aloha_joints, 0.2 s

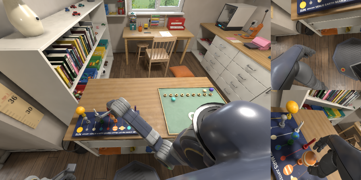R joints -14 11 -13 108 -9 -84 18, 453 -53 146, 0 0 -100, 99 14 0, 50, tips 15 15 125, 24 79 126, 6 79 126, -10 40 66, -21 39 60. L joints 10 -25 0 140 0 -110 0, 187 214 136, -52 -9 -85, -84 -14 53, 96, tips 15 12 123, 21 -106 124, 4 -106 125, -13 -107 122, -28 -104 102. Torso joints 649. Base. Head -26 48. Camera 102 -35 728, 60 -30 -74, -45 -90 0
[0.176, -0.434, 0.005, 2.447, 0.005, -1.925, -0.006, 1.00, 0.015, 0.012, 0.123, 0.021, -0.106, 0.124, 0.004, -0.106, 0.125, -0.013, -0.107, 0.122, -0.028, -0.104, 0.102, -0.245, 0.196, -0.230, 1.884, -0.165, -1.462, 0.313, 0.52, 0.015, 0.015, 0.125, 0.024, 0.079, 0.126, 0.006, 0.079, 0.126, -0.010, 0.040, 0.066, -0.021, 0.039, 0.060, 0.649, 0.000, 0.000, 0.000, -0.461, 0.837]

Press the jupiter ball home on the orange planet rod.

[0.176, -0.435, 0.005, 2.447, 0.005, -1.924, -0.006, 1.00, 0.015, 0.012, 0.123, 0.021, -0.106, 0.124, 0.004, -0.106, 0.125, -0.013, -0.107, 0.122, -0.028, -0.104, 0.102, -0.244, 0.162, -0.232, 1.849, -0.174, -1.396, 0.322, 0.52, 0.015, 0.014, 0.125, 0.024, 0.080, 0.126, 0.006, 0.080, 0.125, -0.010, 0.040, 0.067, -0.021, 0.040, 0.060, 0.649, 0.000, 0.000, 0.000, -0.460, 0.837]
